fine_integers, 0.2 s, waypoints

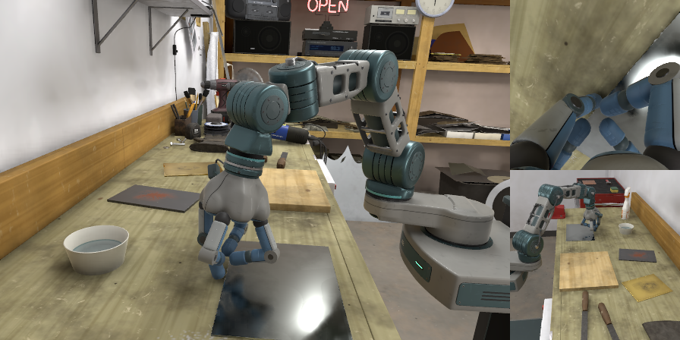R 592 322 18, 18 11 -98, -96 25 -15, 1, tips 0 1 157, 21 0 124, 0 21 125, -21 0 124. Camera 528 844 337, 3 -96 -28, -100 -4 4
59222,32176,1812,-18012,23051,-335,79,0,83,15750,2074,0,12442,0,2062,12477,-2074,0,12442

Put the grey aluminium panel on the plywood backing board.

58195,32219,1512,-18027,23060,-323,199,0,49,15773,2084,0,12487,0,2052,12484,-2084,0,12487
